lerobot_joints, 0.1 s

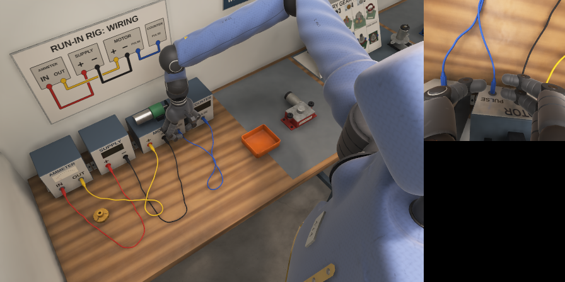R joints 89 70 -111 105 -69 -7 69, 646 -545 69, 2 -1 -100, 57 82 0, 26, tips 0 -26 159, 15 23 160, -15 23 160. Torso joints 855. Base. Camera 241 258 1142, 21 -58 -79, -95 -30 -3
{"j1.pos": 89.4, "j2.pos": 69.5, "j3.pos": -110.7, "j4.pos": 104.7, "j5.pos": -68.8, "j6.pos": -6.9, "j7.pos": 68.7, "grip.pos": 17, "thumb_x.pos": 0.0, "thumb_y.pos": -25.9, "thumb_z.pos": 158.9, "index_x.pos": 15.2, "index_y.pos": 22.6, "index_z.pos": 160.1, "middle_x.pos": -15.2, "middle_y.pos": 22.8, "middle_z.pos": 160.3, "t1.pos": 855.0, "forward.pos": 0.0, "left.pos": 0.0, "turn_left.pos": 0.0}

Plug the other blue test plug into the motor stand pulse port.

{"j1.pos": 88.2, "j2.pos": 69.1, "j3.pos": -110.8, "j4.pos": 103.0, "j5.pos": -67.2, "j6.pos": -7.4, "j7.pos": 67.4, "grip.pos": 14, "thumb_x.pos": 0.0, "thumb_y.pos": -22.4, "thumb_z.pos": 158.9, "index_x.pos": 15.2, "index_y.pos": 21.0, "index_z.pos": 160.1, "middle_x.pos": -15.2, "middle_y.pos": 20.9, "middle_z.pos": 160.3, "t1.pos": 855.1, "forward.pos": 0.0, "left.pos": 0.0, "turn_left.pos": 0.0}
